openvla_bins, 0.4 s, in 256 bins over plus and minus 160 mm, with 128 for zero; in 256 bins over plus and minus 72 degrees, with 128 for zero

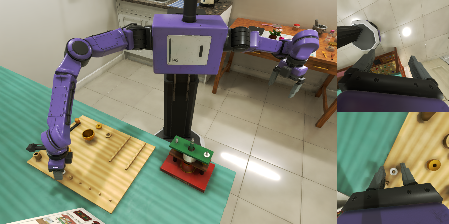R -441 242 779, -29 73 62, -19 -68 71, 44. L 500 -104 849, -2 72 69, 50 61 -62, 94. Base. Camera 1553, 2 -72 -69

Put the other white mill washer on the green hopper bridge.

128 128 128 128 129 127 10 128 128 128 128 128 128 255 128 128 128
